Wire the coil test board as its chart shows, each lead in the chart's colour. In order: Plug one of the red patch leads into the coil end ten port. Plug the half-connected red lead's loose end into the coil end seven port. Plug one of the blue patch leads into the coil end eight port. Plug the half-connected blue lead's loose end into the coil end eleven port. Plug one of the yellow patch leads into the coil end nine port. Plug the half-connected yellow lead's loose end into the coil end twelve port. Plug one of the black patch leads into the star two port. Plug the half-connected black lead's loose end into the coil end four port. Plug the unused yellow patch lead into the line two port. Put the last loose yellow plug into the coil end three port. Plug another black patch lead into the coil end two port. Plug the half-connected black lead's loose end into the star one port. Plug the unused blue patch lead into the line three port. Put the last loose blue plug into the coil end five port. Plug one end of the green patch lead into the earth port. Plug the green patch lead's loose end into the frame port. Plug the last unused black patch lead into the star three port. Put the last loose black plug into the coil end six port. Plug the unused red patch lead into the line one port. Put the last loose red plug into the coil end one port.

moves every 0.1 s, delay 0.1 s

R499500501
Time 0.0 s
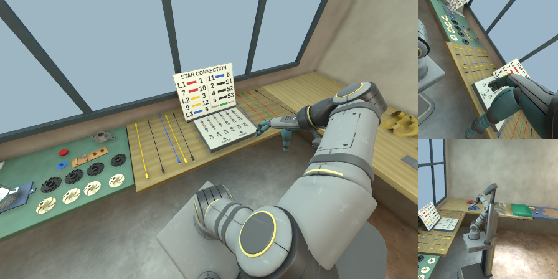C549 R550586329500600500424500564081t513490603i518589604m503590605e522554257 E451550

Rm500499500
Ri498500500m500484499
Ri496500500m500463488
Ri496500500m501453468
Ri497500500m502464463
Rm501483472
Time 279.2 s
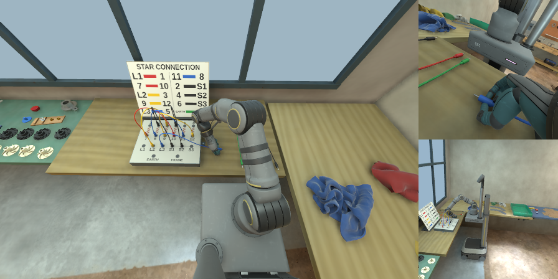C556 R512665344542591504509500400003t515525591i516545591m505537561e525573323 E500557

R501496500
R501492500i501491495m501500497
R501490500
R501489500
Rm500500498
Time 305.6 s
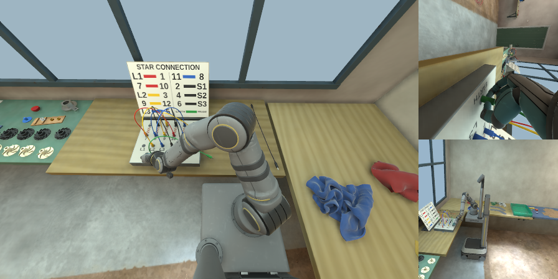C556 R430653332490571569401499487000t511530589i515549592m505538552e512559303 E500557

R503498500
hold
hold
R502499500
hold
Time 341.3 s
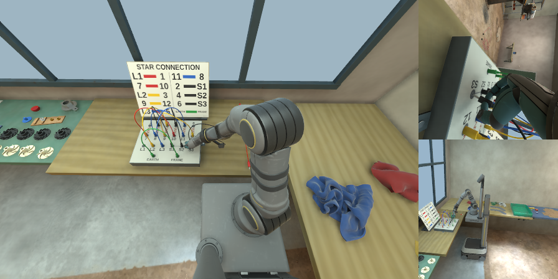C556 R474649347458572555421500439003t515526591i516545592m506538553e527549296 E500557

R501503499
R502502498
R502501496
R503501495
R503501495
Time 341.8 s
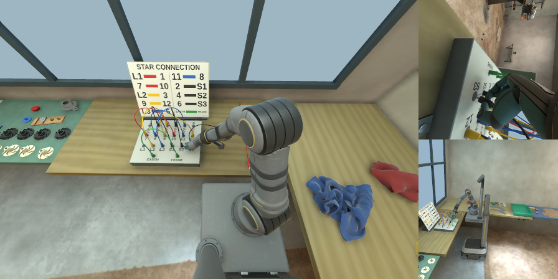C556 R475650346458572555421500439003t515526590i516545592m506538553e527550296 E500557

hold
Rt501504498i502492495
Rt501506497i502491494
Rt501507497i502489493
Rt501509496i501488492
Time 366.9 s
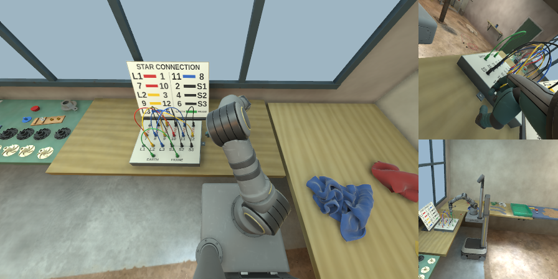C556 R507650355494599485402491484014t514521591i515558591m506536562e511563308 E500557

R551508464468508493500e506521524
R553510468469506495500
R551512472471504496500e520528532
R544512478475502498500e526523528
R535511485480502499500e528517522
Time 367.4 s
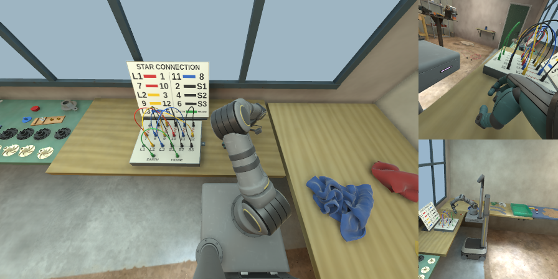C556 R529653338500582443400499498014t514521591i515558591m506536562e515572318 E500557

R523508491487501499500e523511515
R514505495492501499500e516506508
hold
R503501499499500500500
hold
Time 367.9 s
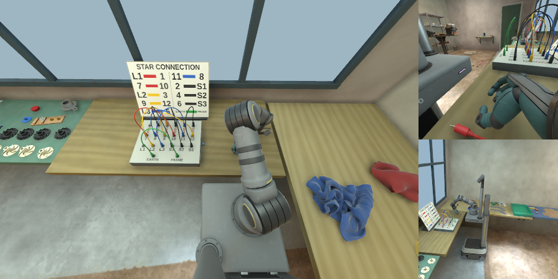C556 R539656333500569427400500500014t514521591i515558591m506536562e524577325 E500557

hold
R505501499500499500500t500498499i499502500
R511502497
R520504495501498500500t500499500
R526507493501497500500
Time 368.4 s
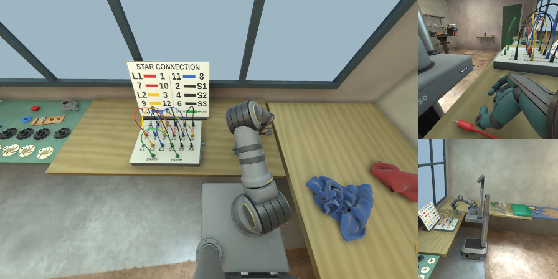C556 R541656333500569427400500499016t514519590i514560591m506536562e525577325 E500557

R526510491501497500500
R522511491501497500500
R514510492
R507508495
R502505497
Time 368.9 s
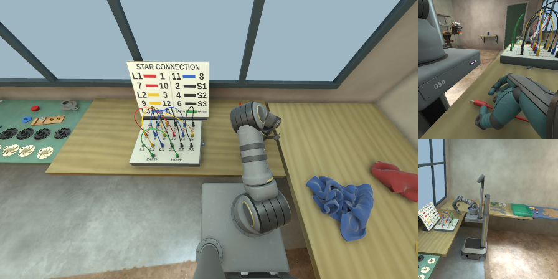C556 R550660329503570428400500496016t514519591i514560591m506536562e529580327 E500557

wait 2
R500500500
hold
R500501499t500503500i500497500
R496506494502501500500t501505500i501495500
R493511488503501500500
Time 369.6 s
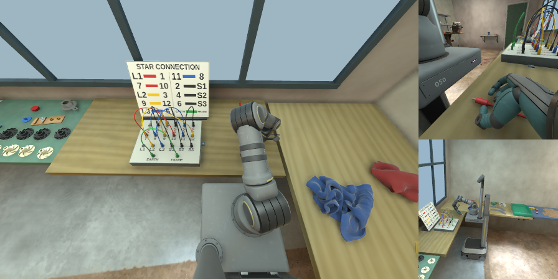C556 R550662329503570428400500496014t514521591i514559591m506536562e529581328 E500557

R494512489i500495500
R497509494i500495500
Rt500501500
R500503500t499496500i501496501
Ri501496501
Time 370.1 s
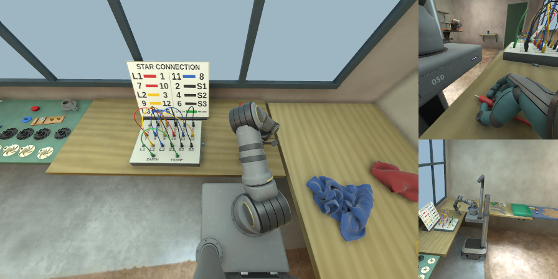C556 R548665326503572430400500496007t515524591i515552591m506536562e528581327 E500557

Ri500496501
Ri500496500
Ri500495500
hold
Ri500496501
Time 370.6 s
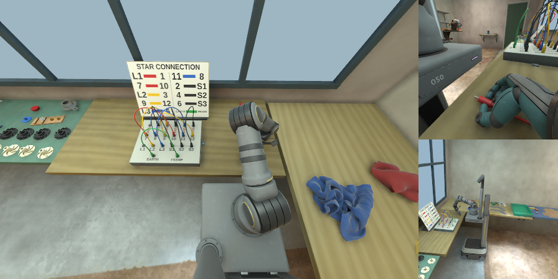C556 R548665326503572430400500496007t515522590i516546591m506536562e527581327 E500557

Rt499501500i500499500
Rt499505499i501496498m500500498
Rt500509497i502493495m500500497
R502501500t500510497i502492495
R501498500t499510496i500490494m500500497
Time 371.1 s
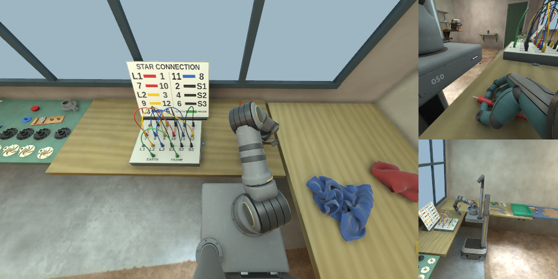C556 R548665326503572430400500496004t516524590i519545591m506537561e527581327 E500557

R501494499
R500491500m500500497
R500490500t500505498i501492496
R500492500m500500497
Rt500503498i500493496
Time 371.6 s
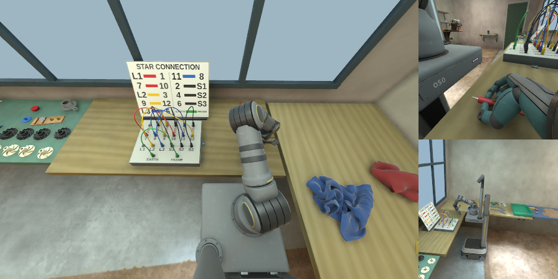C556 R548663326503572430400500496002t515526590i517545592m506537557e527579326 E500557

Rt500502498i500494496m500500498
Rm500500498
Ri501494497m500500498
Rt501503498m500501498
R498496500501502501500i502493496
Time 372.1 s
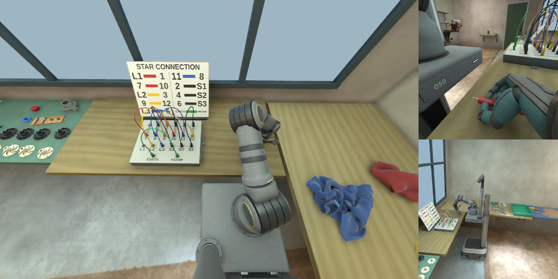C556 R548662326503572430400500496003t515526590i516545592m506537554e527578326 E500557

R495490499501505502500
R490479497502511503500
R486468495502516503500
R483455494503522504500i498492495
R483445494503525505500
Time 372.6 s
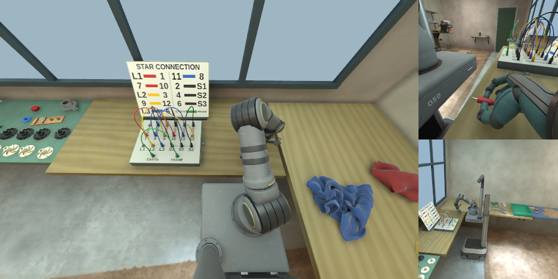C556 R544654324491573433401497510003t515526591i519545592m506538553e527573323 E500557

R486437495503527506500t500504498e506452455
R491433496503528507500t500506497i502491494e509454448
R498432497502526507500t500507496i502490493
R505432498500524507500t501509495i503489492
R512433499498521507500t501510495i502488491
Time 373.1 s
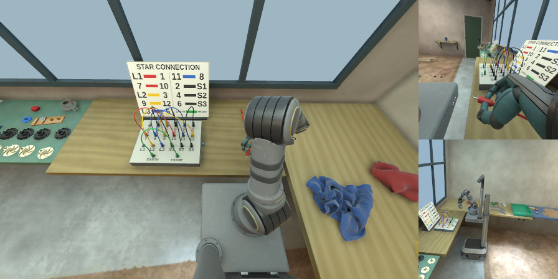C556 R539627323460574446413488548003t515526590i516545592m506538553e531552303 E500557

R516434499497518507500t501511494i503486490
R519436498496515507500
R520437497494512507500e550494429
R518436494493510507500e544502438
R515435492492509507500e528506451
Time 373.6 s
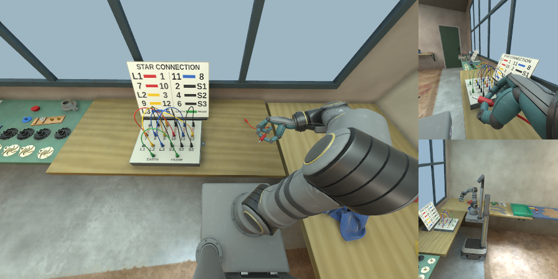C556 R545598323441567454429483568003t515526590i516545592m506538553e547543274 E500557

R509434490492508506500e516507459
R505435488492508504500e508507465
R503436487491510502500e503507468
R502438487491512500500e498507472
R503442488492514499500e495506477
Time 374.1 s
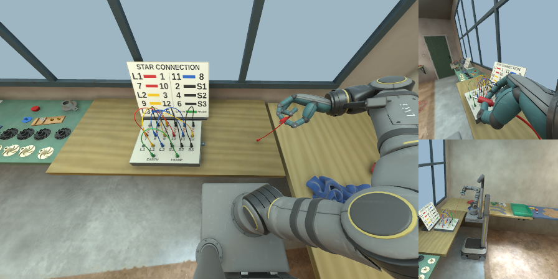C556 R548570318431558456440489579003t515526590i516545592m506538553e556546255 E500557

R505448491493515498500e494504483
R507458493494514497500
R508469496495512497500
R506480498497509498500
R504488500498506499500
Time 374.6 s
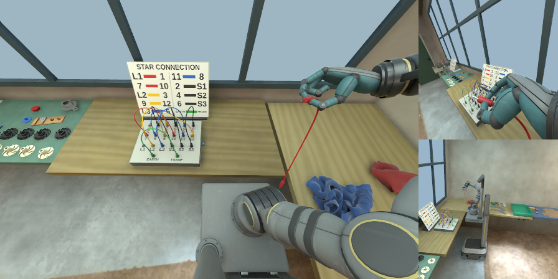C556 R551550314426558466457499590003t515526590i516545592m506538553e553548248 E500557

hold
R501498501
hold
hold
hold
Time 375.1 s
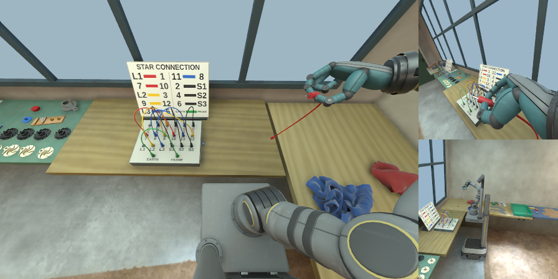C556 R551548314425557468461500592003t515526590i516545592m506538553e553547248 E500557

hold
R501501502
hold
hold
hold
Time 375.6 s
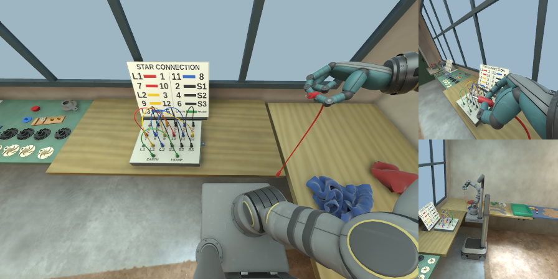C556 R551548314425557468461500592003t515526590i516545592m506538553e553547248 E500557

hold
hold
hold
hold
hold
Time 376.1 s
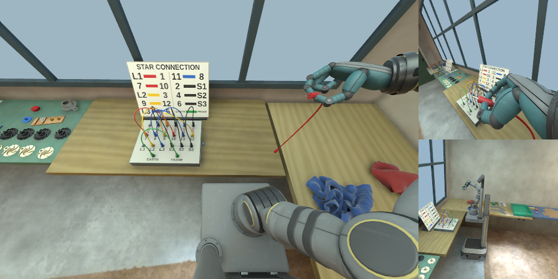C556 R551548314425557468461500592003t515526590i516545592m506538553e553547248 E500557

hold
hold
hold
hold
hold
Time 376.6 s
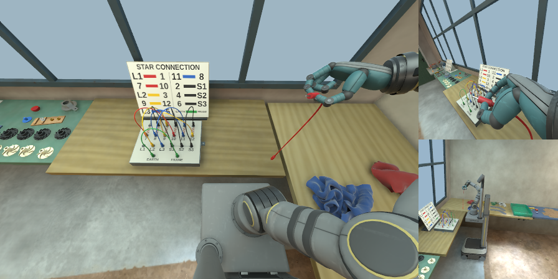C556 R551548314425557468461500592003t515526590i516545592m506538553e553547248 E500557

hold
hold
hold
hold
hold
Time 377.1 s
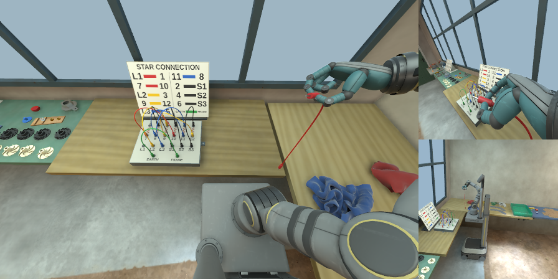C556 R551548314425557468461500592003t515526590i516545592m506538553e553547248 E500557

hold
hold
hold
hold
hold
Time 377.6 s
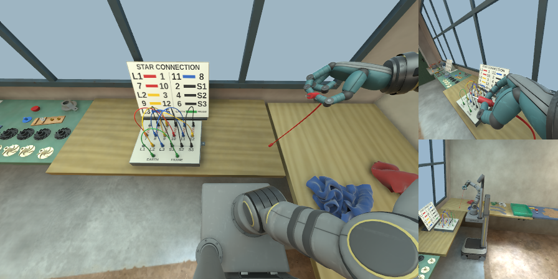C556 R551548314425557468461500592003t515526590i516545592m506538553e553547248 E500557

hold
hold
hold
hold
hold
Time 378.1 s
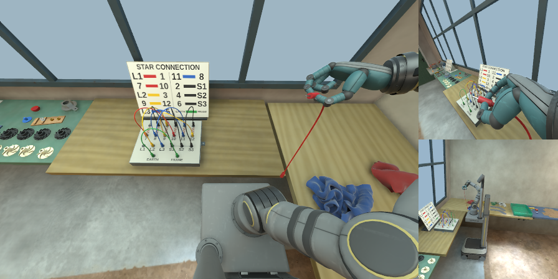C556 R551548314425557468461500592003t515526590i516545592m506538553e553547248 E500557

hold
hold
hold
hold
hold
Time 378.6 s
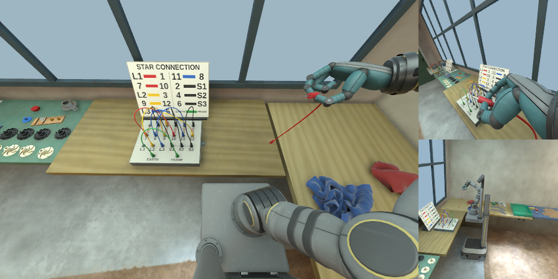C556 R551548314425557468461500592003t515526590i516545592m506538553e553547248 E500557

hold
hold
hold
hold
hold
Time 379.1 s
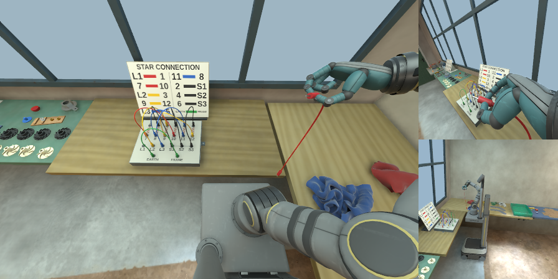C556 R551548314425557468461500592003t515526590i516545592m506538553e553547248 E500557

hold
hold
B499504500
B499510500
B498517500
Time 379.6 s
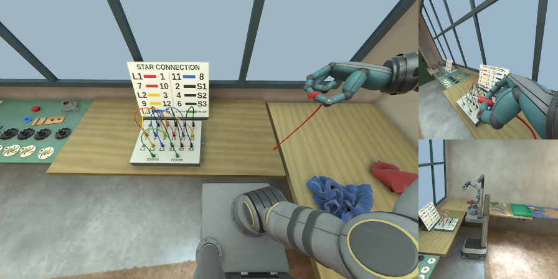C556 R551548314425557468461500592003t515526590i516545592m506538553e553547248 E500557

B497523500
Rt501510495 B496529500
Rt500506497i502490493 B496535500
Rt500503499i502493495 B495541499
B494546499
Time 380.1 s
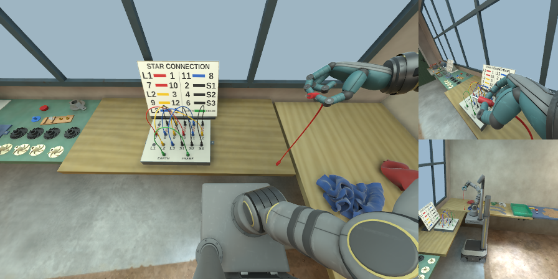C556 R551548314425557468461500592003t515526590i516545592m506538553e554547248 E500557

Ri500492495 B493551500
B493556500
B492561500
B492564499
Rt503504498i496493495 B491567499
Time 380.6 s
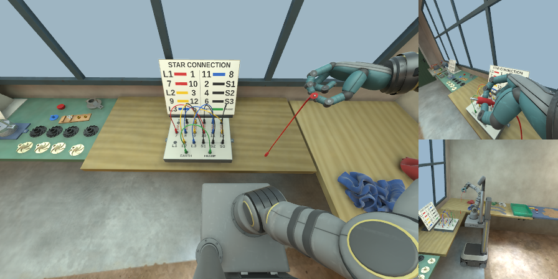C556 R551548314425557468461500592003t514525591i522543591m506538553e556547248 E500557

B491570499
B490573500
B491574500
Ri501493496 B490575500
B490576499
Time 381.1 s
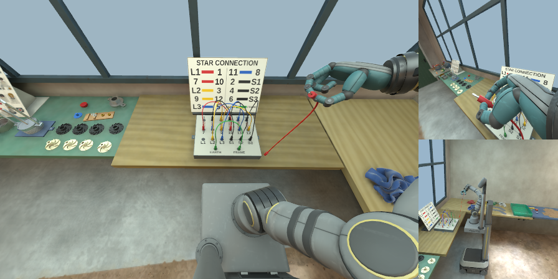C556 R551548314425557468461500592003t516525591i516544592m506538553e557547248 E500557

B490577499
B491576499
Rt501504497i497493494 B491575500
B490573500
B490571499
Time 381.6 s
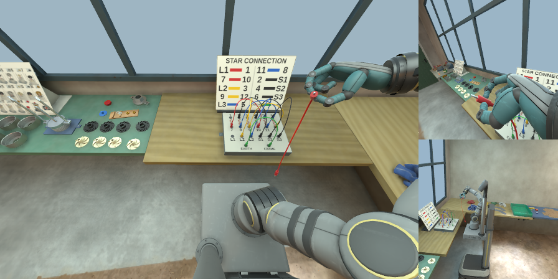C556 R551548314425557468461500592003t516525591i520544592m506538553e557547248 E500557

B491568499
B492566500
B492562500
B493558499
B493553499
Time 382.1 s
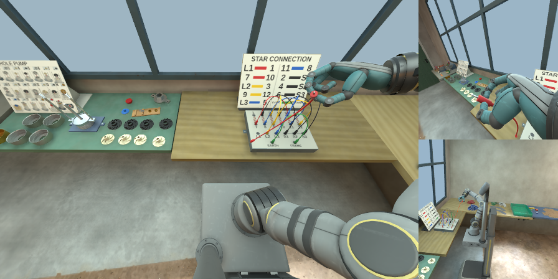C556 R551548314425558468461500592003t516525591i520544592m506538553e556547248 E500557

B494548500
B494543500
B495537500
B496532500
B497526500
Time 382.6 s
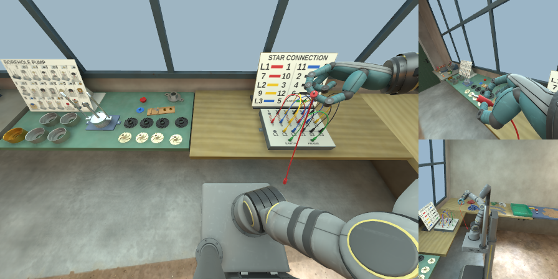C556 R551548314425558468461500592003t516525591i520544592m506538553e555547248 E500557

B498519500
B498512500
B499506500
hold
hold
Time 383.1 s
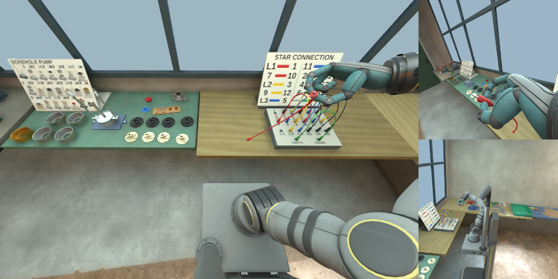C556 R551548314425558468461500592003t516525591i520544592m506538553e553547248 E500557

hold
hold
hold
hold
hold
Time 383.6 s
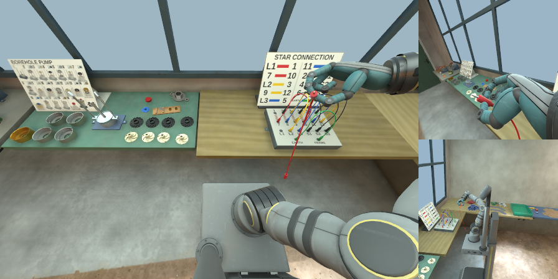C556 R551548314425557468461500592003t516525591i520544592m506538553e553547248 E500557

hold
hold
hold
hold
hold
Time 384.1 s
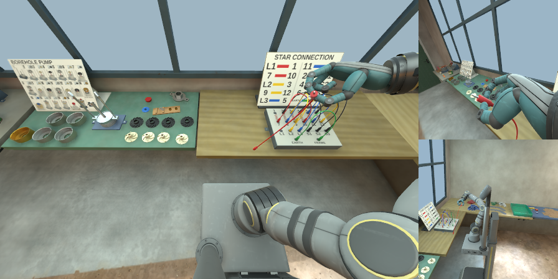C556 R551548314425557468461500592003t516525591i520544592m506538553e553547248 E500557

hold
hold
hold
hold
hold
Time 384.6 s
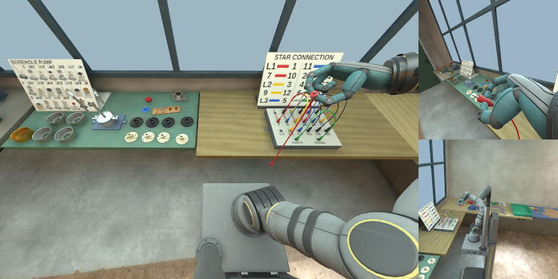C556 R551548314425557468461500592003t516525591i520544592m506538553e553547248 E500557

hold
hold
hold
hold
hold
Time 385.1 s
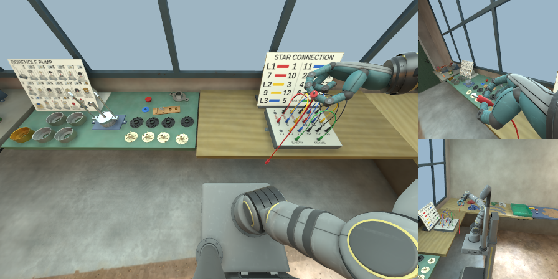C556 R551548314425557468461500592003t516525591i520544592m506538553e553547248 E500557

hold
R496499504501500500500
R490499508502499501500
R480498515504498501500
R470497522506496502500
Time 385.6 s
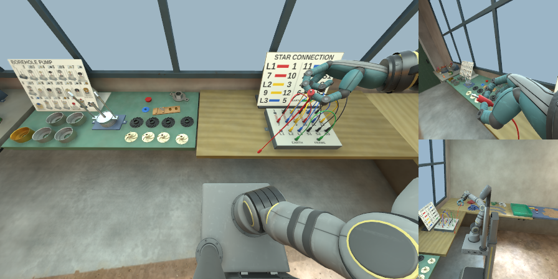C556 R549548316425558468460498592003t516525591i520544592m506538553e553547248 E500557

R459497531508495503500
R452498538509494504500
R447499543509494505500t502506497i498491495
R446501546509494505500t502507496i498490493e498493524
R447504548507494505500t502509496i499489493e496492531
